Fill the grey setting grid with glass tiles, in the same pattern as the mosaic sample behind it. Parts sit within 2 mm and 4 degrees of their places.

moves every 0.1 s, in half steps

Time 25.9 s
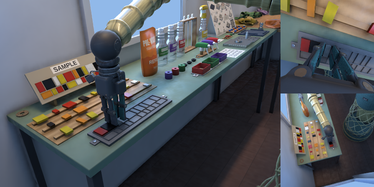C525 R473596411500600500564500577025e533503509

R500500498
R500498498
R494488502500502500500
R486476508500506500509
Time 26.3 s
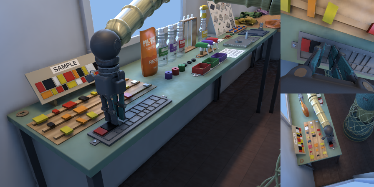C525 R472595412500600500564500577022e533503509

R468472518500506500500
R452476525500506500500
R442484529500508500500
R440492529500508500500
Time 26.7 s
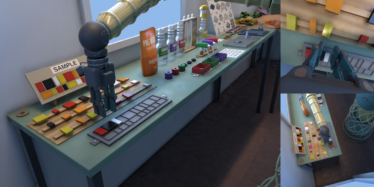C525 R463590417500600500568500573031e533501509

R440504529502506500500
R444512527502506500500
R462516517500506502500
R482514510500506502500e498514500
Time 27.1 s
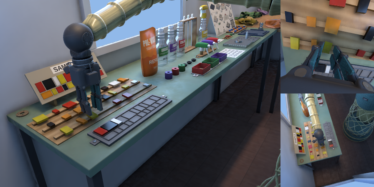C525 R451592422500600500572500570031e532504506

R496510502e500510502
Re500506502
hold
R502498500
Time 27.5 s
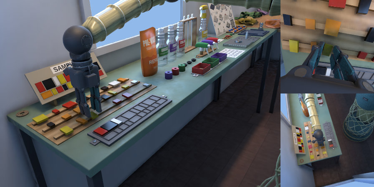C525 R451593422500600500573500569031e531506506

hold
hold
hold
R500506500500502500500
R500512500
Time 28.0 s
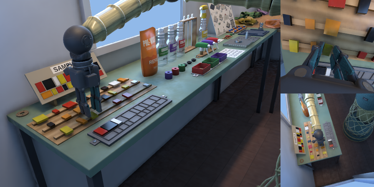C525 R451593423500600500573500568031e531506507

R500516498
R500514498
hold
hold
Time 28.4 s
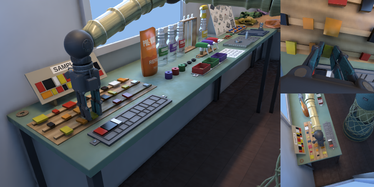C525 R451596423500600500573500568031e531507506

R500500500500500500490
hold
hold
hold
R502498500
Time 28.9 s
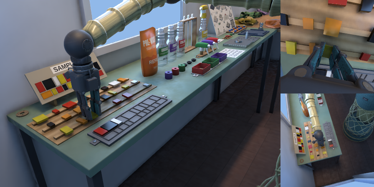C525 R451596423500600500573500568025e531507506

R508486498500498500500
R516472496500494500500
R538468491500492500500
R560472483500494500500
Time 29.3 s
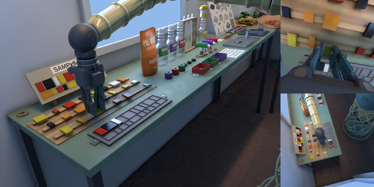C525 R457591421499600500570500571025e533504508

R572484481500494500500
R574494481500492500500
R572508481500492498500
R564518483500492498500
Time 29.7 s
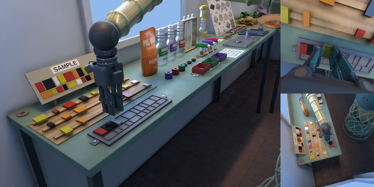C525 R473591417499600500566500575025e536501513

R544520489500494498500
R522516494500494498500
hold
R502502498
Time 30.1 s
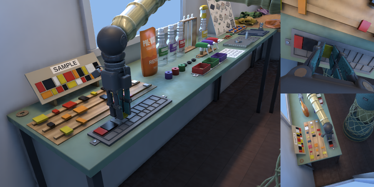C525 R477594416500600500564500577025e537501514

hold
hold
R500500500
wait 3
R500504500
R500508500
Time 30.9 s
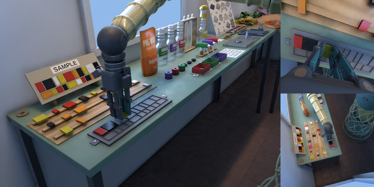C525 R477594416500600500564500577025e537502514

R500510498
R500508498500500500510
R500504500500500500505
hold
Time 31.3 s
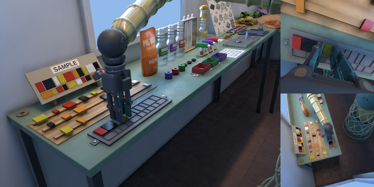C525 R477596416500600500564500577034e536502514

hold
R498498500
R490488506500498500500
R476480514500498500517
